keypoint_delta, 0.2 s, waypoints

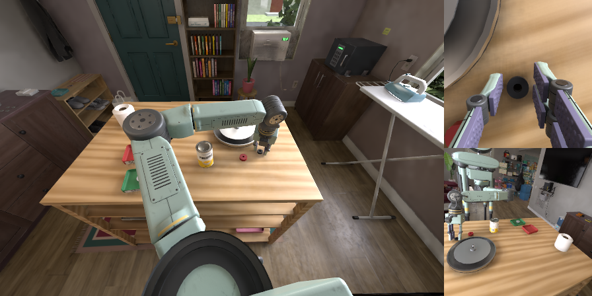R 176 497 468, 8 96 26, 95 0 -30, 33. Base. Camera 520, 0 73 69, 100 0 0

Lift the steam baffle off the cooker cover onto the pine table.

R500492500500500500500500500 B500500500
